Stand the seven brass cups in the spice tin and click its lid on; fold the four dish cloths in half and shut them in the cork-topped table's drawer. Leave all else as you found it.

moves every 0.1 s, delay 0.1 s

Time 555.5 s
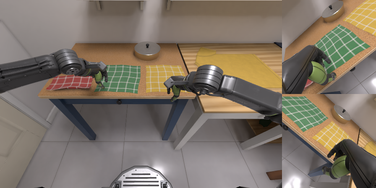C550 R534608336491600498481500598021t515522625i515572625m507544574r490540566l478539559e614576287 L453608354510600499486500401022t515479625i515427625m506456574r490460566l478461560e384554284 E500550

R505499505 L501501490504492495500
R506499507 L502502488504489494500
R508498509 L503503487505488493500
R510498511 L503503486506488493500
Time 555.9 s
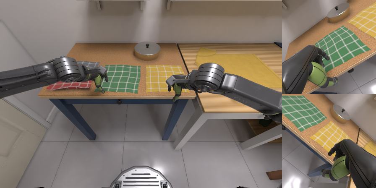C550 R536608339491600498481500598029t515517625i515577625m507544574r490540566l478539559e615575286 L454609350517598507500507400038t515490625i515417625m506456574r490460566l478461560e381557280 E500550

R511499512 L502503486506488493500
R512499513 L502503486506488492500
R513499514 L503504486506488492500
R514499516 L504505487506487492500
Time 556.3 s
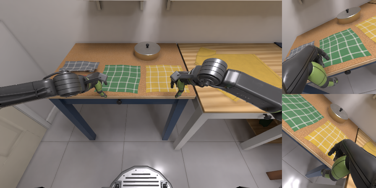C550 R540608344491600498481500598029t515517625i515577625m507544574r490540566l478539559e616574286 L455610346524595518516514402038t515490625i515417625m506456574r490460566l478461560e380561278 E500550

R513499516 L503506488505487493500
R513499516 L503506489505488493500
R513499516 L504507489506488492500e504512503
R513499515 L504508489506488492500
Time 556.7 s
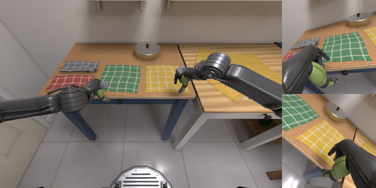C550 R547608353491600498481500598029t515517625i515577625m507544574r490540566l478539559e617573285 L457613341530590533538520410038t515490625i515417625m506456574r490460566l478461560e381568278 E500550

R512499515 L504509490506488493500
R511500515 L504510491506487493500
R509500515 L504511492506487492500
R508500514 L504512493506488492500
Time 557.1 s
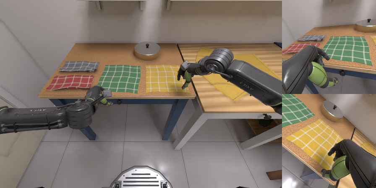C550 R551608359491600498481500598029t515517625i515577625m507544574r490540566l478539559e616573285 L459617338532584545554523419038t515490625i515417625m506456574r490460566l478461560e383574280 E500550

R508500513501501500500 L505514494506488493500
R507501513 L505515495506487493500
R506501513 L505515495506487492500
R506501513 L505515495506488492500
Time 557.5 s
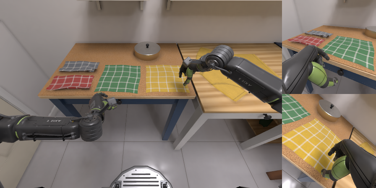C550 R555609366491600499482500598029t515517625i515577625m507544574r490540566l478539559e615573287 L461623336531574560573522435038t515490625i515417625m506456574r490460566l478461560e391587282 E500550

R506502514 L504516496506488493500e517530497
R505502514 L504516496506488493500e519533492
R505502513 L505516496505488492500e519534488
R505501514 L505515497505488492500e520532487
